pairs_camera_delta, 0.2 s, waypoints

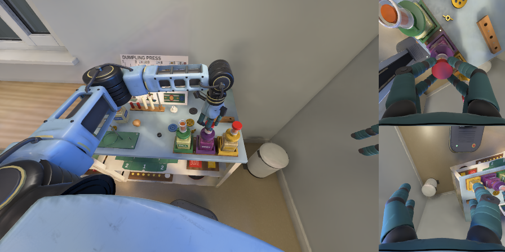R 409 48 236, 0 59 81, -95 -25 18, 112, tips 19 -66 131, 19 66 131, -19 66 131, -19 -66 131. L 86 -9 530, 0 58 81, 69 -59 42, 18, tips 20 17 129, 19 -17 130, -19 -17 129, -19 18 130. Base. Head 18 54. Camera 632, 0 -59 -81

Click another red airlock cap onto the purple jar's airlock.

R: position x=+0 y=-1 z=+0 rotation rx=-0.1 ry=-0.1 rz=+0.1 thumb thumb_x=+0 thumb_y=+0 thumb_z=+0 index index_x=+0 index_y=+0 index_z=+0 middle middle_x=+0 middle_y=+0 middle_z=+0 ring ring_x=+0 ring_y=+0 ring_z=+0 | L: position x=+0 y=-1 z=+0 rotation rx=-0.4 ry=-0.1 rz=-0.3 grip=+19 thumb thumb_x=-2 thumb_y=+10 thumb_z=+1 index index_x=+0 index_y=-10 index_z=+1 middle middle_x=+0 middle_y=-11 middle_z=+1 ring ring_x=+0 ring_y=+9 ring_z=+1 | base forward=+0 left=+0 turn_left=+0.0 | head pan=+0.8 tilt=+0.0
